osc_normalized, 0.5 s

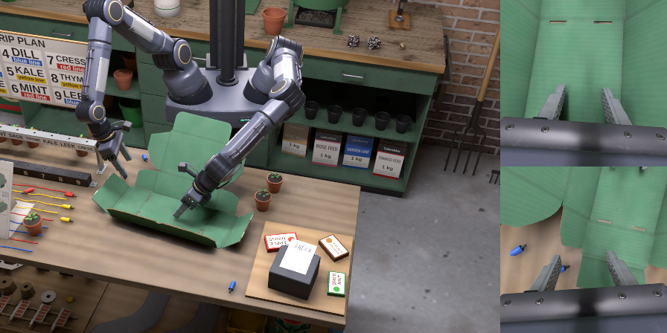R 432 -346 926, 2 38 -92, 100 -9 -2, 65. L 557 -164 842, -9 -54 -84, -92 38 -14, 52. Base. Camera 1892 -65 2160, -76 7 -65, 6 100 4

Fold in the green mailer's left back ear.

[-0.100, 0.181, -0.420, 0.050, -0.035, 0.095, -0.19, 0.000, 0.000, 0.000, 0.000, 0.000, 0.000, 0.05, 0.000, 0.000, 0.000]
